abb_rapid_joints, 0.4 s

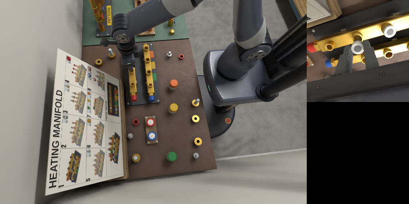R joints 3 41 81 0 59 -3, 544 -28 144, -1 0 -100, -1 -100 0, 23. Torso joints 519. Base. Camera 507 369 801, -6 -31 -95, -99 12 3
MoveAbsJ [3.3,40.8,80.8,-0.1,58.9,-2.9], vmax, fine, tool0;
g_MoveTo 22.8;
Set_torso [519.0];
Set_base [0.0,0.0,0.0];

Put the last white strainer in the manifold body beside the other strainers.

MoveAbsJ [3.2,42.5,81.4,-0.1,56.5,-2.9], vmax, fine, tool0;
g_MoveTo 19.7;
Set_base [-0.2,0.0,0.0];
